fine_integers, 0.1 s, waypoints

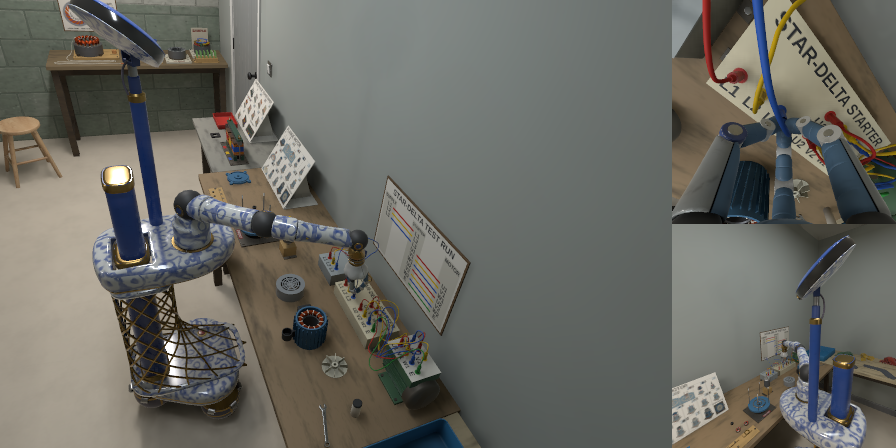R 596 -402 107, 11 -1 -99, 25 -97 4, 0, tips 0 -10 145, 6 6 146, -3 2 143. Base. Camera -87 -1426 1302, 39 71 -59, 91 -40 11
59586,-40162,10716,30861,3980,1662,0,0,-966,14526,603,590,14584,-260,156,14269,0,0,0

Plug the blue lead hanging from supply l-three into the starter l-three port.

59637,-39882,10981,30861,3976,1661,0,0,-143,14120,-458,-286,13835,313,-181,13914,7,21,0
